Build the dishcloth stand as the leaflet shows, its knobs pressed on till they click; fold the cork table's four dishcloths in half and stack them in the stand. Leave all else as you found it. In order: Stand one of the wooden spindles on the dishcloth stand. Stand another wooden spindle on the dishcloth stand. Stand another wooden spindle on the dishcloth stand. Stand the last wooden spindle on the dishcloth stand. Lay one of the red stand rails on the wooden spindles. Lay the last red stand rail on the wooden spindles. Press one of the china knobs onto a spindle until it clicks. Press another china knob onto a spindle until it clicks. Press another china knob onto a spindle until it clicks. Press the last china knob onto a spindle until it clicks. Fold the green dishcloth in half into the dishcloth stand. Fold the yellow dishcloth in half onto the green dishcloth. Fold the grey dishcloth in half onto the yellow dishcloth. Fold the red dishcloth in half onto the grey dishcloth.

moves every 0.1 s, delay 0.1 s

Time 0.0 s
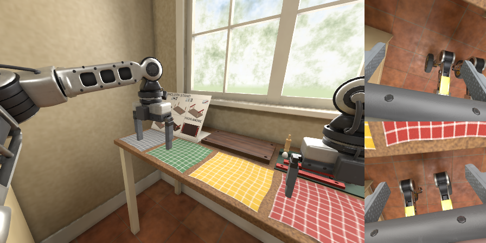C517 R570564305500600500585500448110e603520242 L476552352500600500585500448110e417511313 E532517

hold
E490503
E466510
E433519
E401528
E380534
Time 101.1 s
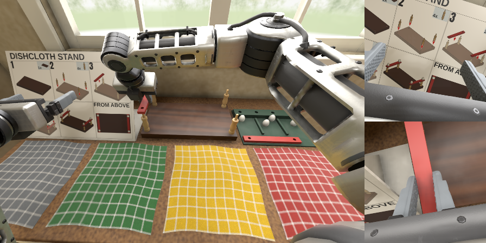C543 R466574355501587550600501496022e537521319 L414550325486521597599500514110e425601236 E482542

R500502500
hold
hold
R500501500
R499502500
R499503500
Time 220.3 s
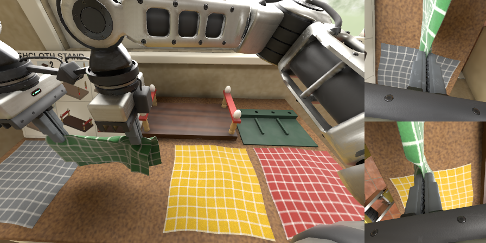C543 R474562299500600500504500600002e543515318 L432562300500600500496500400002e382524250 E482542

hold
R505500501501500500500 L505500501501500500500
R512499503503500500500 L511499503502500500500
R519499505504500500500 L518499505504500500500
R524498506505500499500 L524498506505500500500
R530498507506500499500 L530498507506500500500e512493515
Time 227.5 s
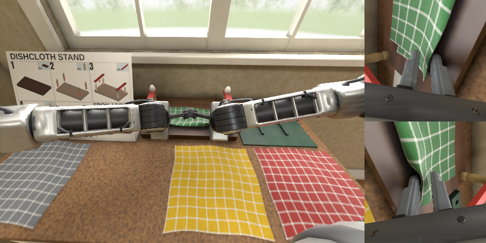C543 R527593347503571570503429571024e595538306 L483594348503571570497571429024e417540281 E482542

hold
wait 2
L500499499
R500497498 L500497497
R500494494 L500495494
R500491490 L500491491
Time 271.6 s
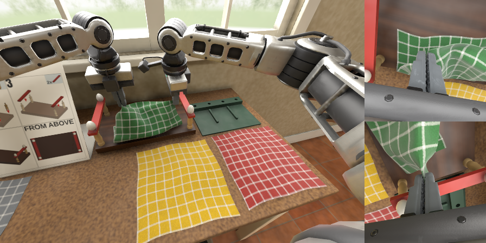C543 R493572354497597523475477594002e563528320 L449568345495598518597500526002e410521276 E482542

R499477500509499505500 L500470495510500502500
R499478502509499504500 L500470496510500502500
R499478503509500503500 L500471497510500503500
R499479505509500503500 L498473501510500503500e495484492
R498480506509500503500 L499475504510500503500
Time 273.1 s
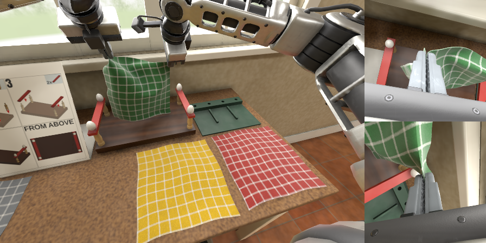C543 R488547371484578561481437575002e564520319 L444536359484577561597500526002e408509271 E482542

R499499505 L498500506
R500499501501500500500
hold
R500500500
hold
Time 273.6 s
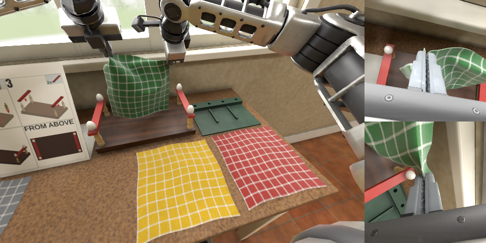C543 R488546373484577562481436574002e564520319 L444536361483576562597500526002e408509272 E482542

hold
hold
hold
hold
hold
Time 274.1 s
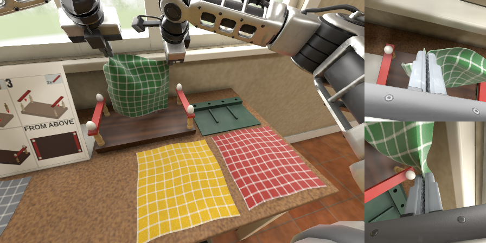C543 R488546373484577562481436574002e564520319 L444536361483576562597500526002e408509272 E482542

hold
hold
hold
R500502502499500500500 L500502502499500500500
R500504504 L500504504
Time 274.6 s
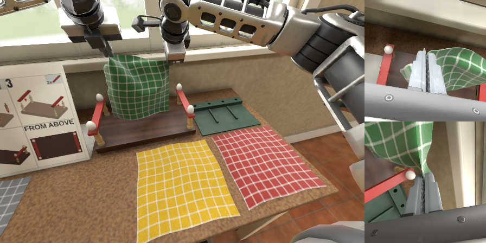C543 R488547373484577562481436575002e564520319 L444537361483577562597500526002e408509272 E482542

R500507506498500499500 L501507506498500499500
R500509505497500499500 L501509505497500499500
R501512498496500499500 L502511498496500499500e502500501
R503513490496500499500 L503513490496500499500
R505513485495500499500 L504513485495500499500
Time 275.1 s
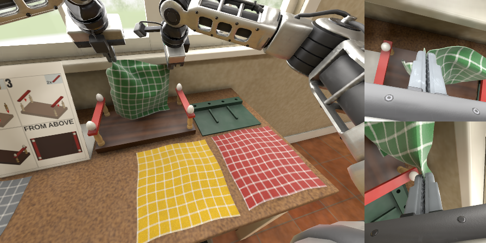C543 R488552373485581557480441578002e563522319 L445542361485580558597500526002e409510273 E482542

R505514483494500499500 L504515483494500499500
R504515483494500498500 L504515483494500499500
R504515483494500498500 L504515483493500498500
R504515483493500498500 L504515483493500498500
R505515484493500498500 L504515484493500498500
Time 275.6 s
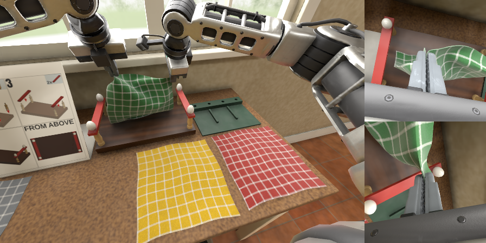C543 R491560363488587547478451584002e566525319 L447550352487587548597500526002e406513272 E482542

R504516484493500498500 L504516484493500498500
R504516484493500499500e505501499 L505516484493500499500
R504516484494500499500e505501499 L504516485493500499500
R504516485494500498500e502505500 L504516485494500498500
R504516485493500498500 L503517485494500498500
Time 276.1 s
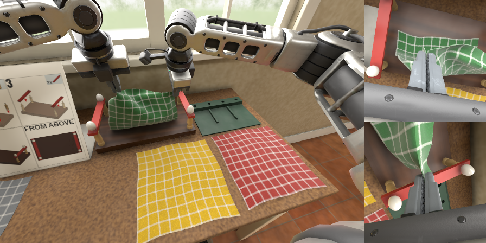C543 R493569355490593536477462590002e568527319 L449559343491593537597500526002e404516272 E482542

R504516484493500498500 L504516484493500499500
R504516484494500498500 L505516484493500499500e498502499
R504516484494500498500 L504516485494500498500
R504516485493500499500 L503515485494500498500
R504516485493500499500 L504516484493500499500
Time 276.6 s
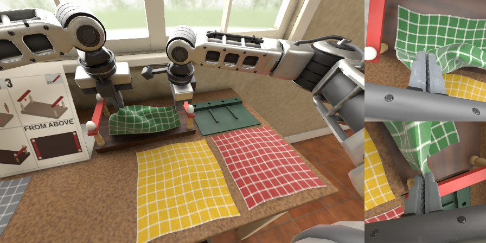C543 R495578346493597525476475594002e569531319 L452568334494597525597500526002e402519271 E482542

R503514486494500498500 L504514487494500499500
R503511489496500498500 L503511489495500499500
R502508492497500499500 L502508492497500499500
R502506494497500500500 L501506494498500499500
hold
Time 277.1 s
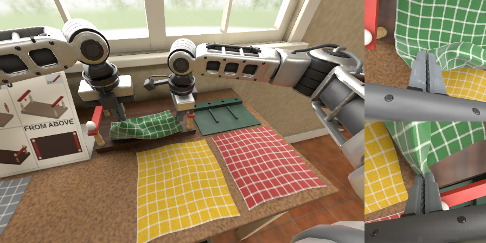C543 R497583340495598517475483595002e570533319 L453573329496598518597500526002e401522271 E482542

L500501499
R500500500
hold
hold
R499500502 L499500503
R499501504 L498501505499500500500
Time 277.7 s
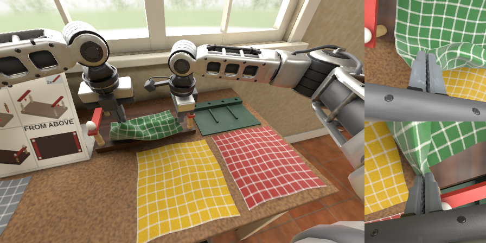C543 R496584340495599516475483595002e570534319 L453574329496598517597500526002e401522271 E482542

R498501505499499499500 L497502508
R498501507 L496503510499499500500
R497501509499498500500 L494503513499498500500
R496502510499498500500 L493504515499498500500
R495502511499499500500 L494505515498498500500
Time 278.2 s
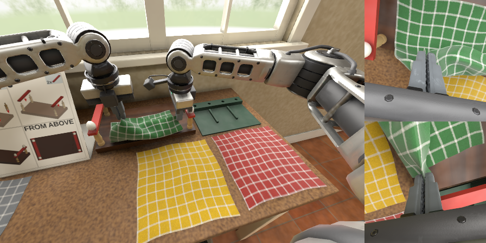C543 R495584344496599515473485595002e568534319 L451575334496599515596500528002e403523273 E482542

R496502511498498500500 L494507514498498499500
R496503510498498499500 L494509514498498499500
R496505510498498499500 L494509514498498500500
R496506510498498499500 L494510513498498500500
R496506509497498499500 L495510513498498499500
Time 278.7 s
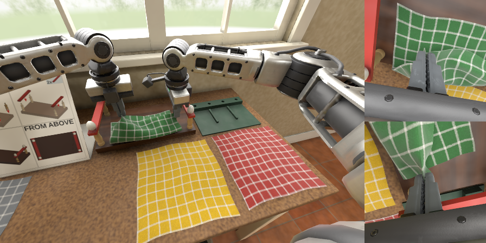C543 R493587350497599510469489595002e562535320 L447580343497599510595500532002e409527277 E482542

R496505509497498499500 L495511512497498499500
R496506509498498500500 L495511512497498499500
R497507509498498500500 L496512511498498499500
R497507508497498499500 L496513511498498500500
R497507508497499499500 L496514511498499500500
